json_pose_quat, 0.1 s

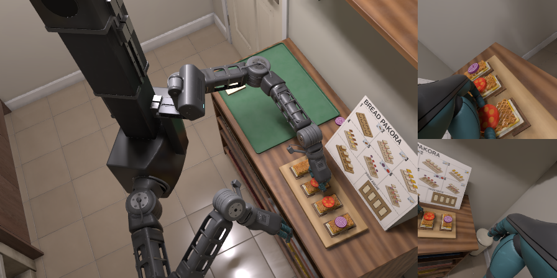R 451 -252 1134, 0 0 -100, 100 0 0, 96, tips 15 -12 123, 21 106 124, 4 106 125, -13 107 122. L 589 63 855, -1 1 -100, -57 82 2, 24, tips 16 -20 107, 16 -73 107, 6 -43 70, -10 -41 62. Base. Camera 541 -691 2404, -23 49 -84, 97 21 -14
{"right": {"position": [0.451, -0.252, 1.134], "rotation": [0.000, 0.707, 0.707, 0.000], "gripper": 0.096, "thumb": [0.015, -0.012, 0.123], "index": [0.021, 0.106, 0.124], "middle": [0.004, 0.106, 0.125], "ring": [-0.013, 0.107, 0.122]}, "left": {"position": [0.589, 0.063, 0.855], "rotation": [0.002, 0.299, -0.954, -0.008], "gripper": 0.024, "thumb": [0.016, -0.020, 0.107], "index": [0.016, -0.073, 0.107], "middle": [0.006, -0.043, 0.070], "ring": [-0.010, -0.041, 0.062]}, "base": [0.000, 0.000, 0.000]}

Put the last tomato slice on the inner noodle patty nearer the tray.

{"right": {"position": [0.451, -0.251, 1.134]}, "left": {"position": [0.589, 0.063, 0.850], "rotation": [0.001, 0.299, -0.954, -0.007], "gripper": 0.022, "thumb": [0.016, -0.022, 0.106], "index": [0.016, -0.072, 0.107], "middle": [0.006, -0.043, 0.071]}}
